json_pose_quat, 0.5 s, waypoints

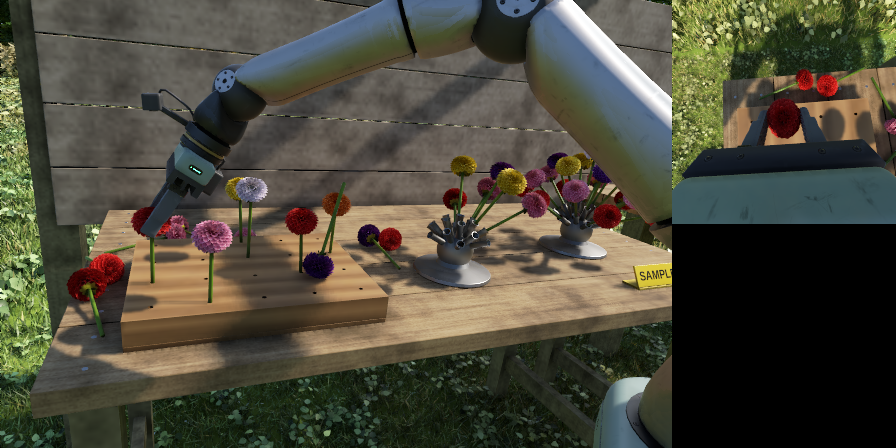R 741 154 138, 36 41 -84, 78 -62 3, 44. Base. Camera 205 537 349, 49 -82 -30, -84 -53 8
{"arm": {"position": [0.741, 0.154, 0.138], "rotation": [0.112, -0.861, -0.420, -0.264], "gripper": 0.044}, "base": [0.000, 0.000, 0.000]}

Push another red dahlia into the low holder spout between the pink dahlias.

{"arm": {"position": [0.739, 0.154, 0.183], "gripper": 0.039}}
